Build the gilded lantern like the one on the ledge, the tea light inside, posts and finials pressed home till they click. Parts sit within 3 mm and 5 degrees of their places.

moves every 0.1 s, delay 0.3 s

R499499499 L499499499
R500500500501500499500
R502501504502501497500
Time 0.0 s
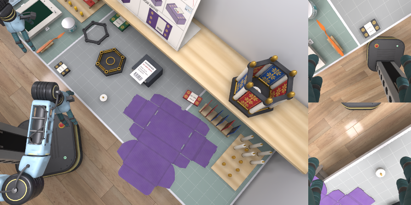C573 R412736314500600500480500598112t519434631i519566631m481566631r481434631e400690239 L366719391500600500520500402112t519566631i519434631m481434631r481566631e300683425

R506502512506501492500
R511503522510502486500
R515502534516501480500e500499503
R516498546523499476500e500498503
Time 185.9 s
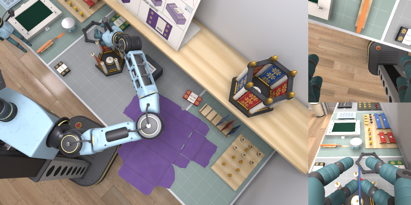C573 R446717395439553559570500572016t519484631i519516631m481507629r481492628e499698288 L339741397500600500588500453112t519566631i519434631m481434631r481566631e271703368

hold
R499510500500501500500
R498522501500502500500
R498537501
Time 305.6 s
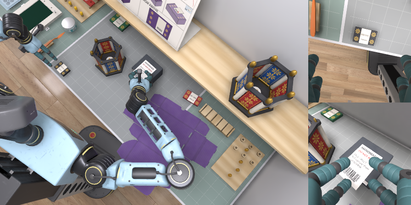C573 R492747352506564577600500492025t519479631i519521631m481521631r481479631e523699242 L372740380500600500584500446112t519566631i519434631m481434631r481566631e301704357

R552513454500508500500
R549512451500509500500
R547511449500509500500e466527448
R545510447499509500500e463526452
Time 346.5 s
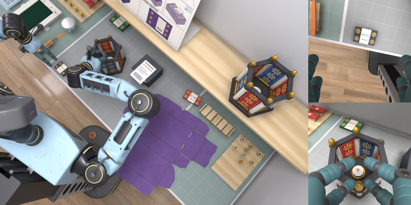C573 R440741378523564573595500470011t519486631i519514631m481514631r481486631e494688304 L372740380500600500584500446112t519566631i519434631m481434631r481566631e301703356

R513481493500501500500
R530479486500503500500m500506500r500494500
R546484480500504500500
R558494475500505500500
R564502472500506500500e540502453
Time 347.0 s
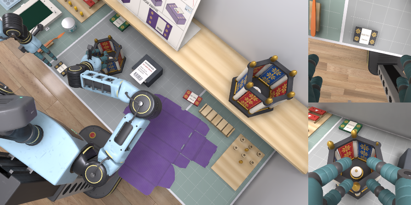C573 R444737376524564573595500469023t519480631i519519631m481520631r481480631e497686301 L371741380500600500584500446112t519566631i519434631m481434631r481566631e301703357

R565509471500506500500e539507449
R565512471500506500500e535509446
R565515470500506500500
R565516470500506500500
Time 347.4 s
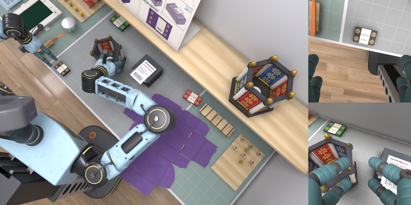C573 R461736369527564572594500465025t519479631i519520631m481521631r481480631e507686291 L372740380500600500584500446112t519566631i519434631m481434631r481566631e301703357

R565517470500506500500
R564517469499506500500
R563517468499506500500
R562516467499506500500e506520438
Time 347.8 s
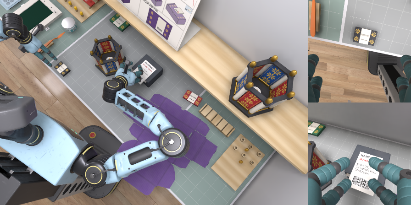C573 R482741360531564570591500459025t519479631i519520631m481521631r481479631e518690272 L372740380500600500584500446112t519566631i519434631m481434631r481566631e301704357

R562516465500505499500e500520436
R560515462500505499500
R558515459500506500500
R556514456500506500500
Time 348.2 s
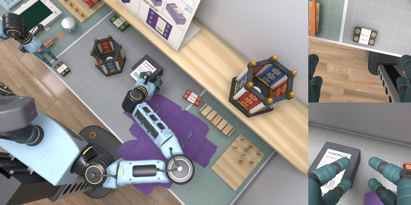C573 R506747349536564568588500453025t519479631i519520631m481521631r481479631e523699246 L372740380500600500584500446112t519566631i519434631m481434631r481566631e301704357

R554513454500506500500
R552513452500506499500
R551512450500506499500
R550512449500506499500e469520455
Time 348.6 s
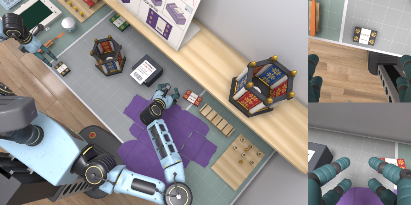C573 R525751335540564566585501448025t519479631i519520631m481521631r481479631e518707225 L372740380500600500584500446112t519566631i519434631m481434631r481566631e301703357

R550511449500506500500e469518460
R550511449500506500500e470515466
R550511449500505500500e473511473
R550510448500505500500e475506476
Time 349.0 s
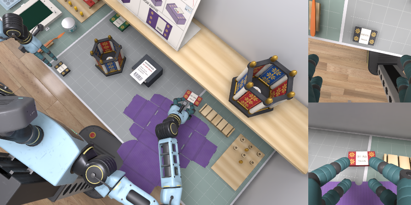C573 R542756319544564563582500443025t519479631i519521631m481521631r481479631e509714208 L372740380500600500584500446112t519566631i519434631m481434631r481566631e301703357

R550510448500506500500e480503482
R550509448500506499500e484502487
R550510448499506499500e488500490
R551509449499506499500e493498494
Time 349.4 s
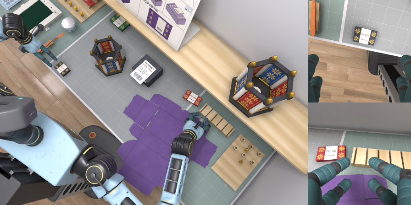C573 R558759302547564561579501438025t519479631i519521631m481521631r481479631e500716200 L372740380500600500584500446112t519566631i519434631m481434631r481566631e301703357

R551510449500506500500e497498497
R551510449500506500500
R551510449500506499500e503502503
R550510450500506499500e508504507
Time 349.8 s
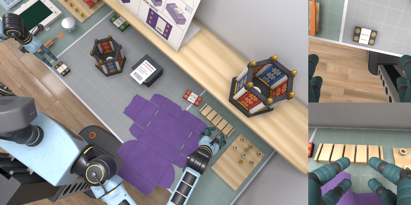C573 R575763286551565557575500433025t519479631i519521631m481521631r481479631e497716197 L372740380500600500584500446112t519566631i519434631m481434631r481566631e301703357

R549511452500506499500e510504509
R546512456499506499500e513505512
R539511464
R529508474
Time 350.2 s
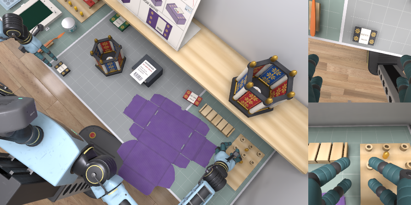C573 R592767269554564554570501429025t519479631i519521631m481521631r481479631e499717199 L372740380500600500584500446112t519566631i519434631m481434631r481566631e301703357

R517504484
hold
hold
hold
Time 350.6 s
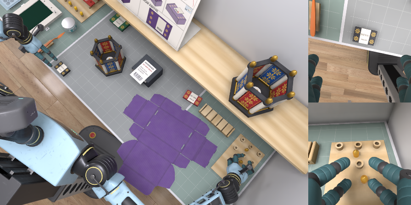C573 R603770259556564552568500427025t519479631i519521631m481521631r481479631e503718203 L372740380500600500584500446112t519566631i519434631m481434631r481566631e301703357

hold
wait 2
R498500500
R497500501
hold
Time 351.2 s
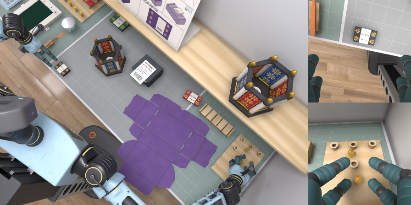C573 R604770259557564552568500426025t519479631i519521631m481521631r481479631e503718203 L372740380500600500584500446112t519566631i519434631m481434631r481566631e301703357

hold
hold
R502507503
R506515506
R507519507
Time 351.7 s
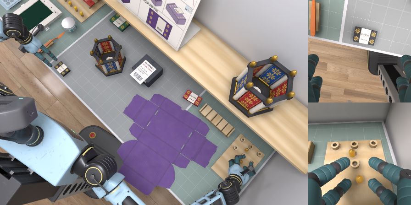C573 R603770259557564552568500426025t519479631i519521631m481521631r481479631e503718203 L372740380500600500584500446112t519566631i519434631m481434631r481566631e301703357

R506518506
R504514504
R502510502
R500506500
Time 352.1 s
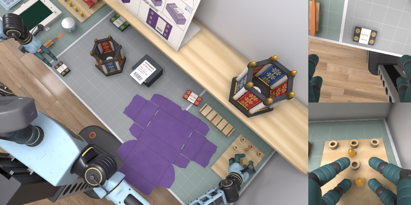C573 R605775261556564552568500426025t519479631i519521631m481521631r481479631e505718205 L372740380500600500584500446112t519566631i519434631m481434631r481566631e301703357

hold
hold
hold
hold
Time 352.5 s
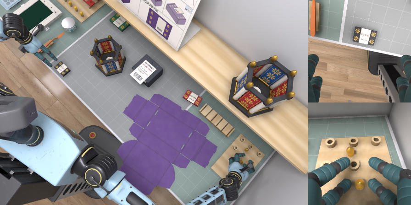C573 R606779262557564552568500426025t519479631i519521631m481521631r481479631e507718208 L372740380500600500584500446112t519566631i519434631m481434631r481566631e301703357

R499500500t500504500i500495500m500494500r500506500e501496501
Re501495501
Rt500504500
Rt500504500i500495500m500494500r500506500
Rt500504500i500495500m500494500r500505500
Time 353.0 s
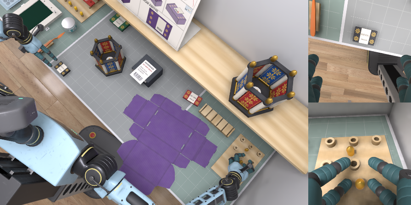C573 R606779262557564552568500426022t519481631i519519631m481519631r481482631e507718208 L372740380500600500584500446112t519566631i519434631m481434631r481566631e301703357

Rt500504500i500495500m500499499r500501499
Rt500504500i500495500m500500499r500500499
Rt500504500i500495500
Rt500504500i500495500
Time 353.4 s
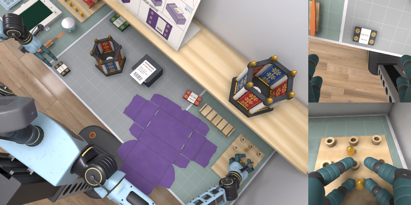C573 R606779262557564552568500426010t519486631i519512631m481514632r481486632e508717208 L372740380500600500584500446112t519566631i519434631m481434631r481566631e301703357

Rt500504500i500495500
Rt500504500i500496500
Rt500504500i500497500
Rt500501499i500497499m500497499r500503499
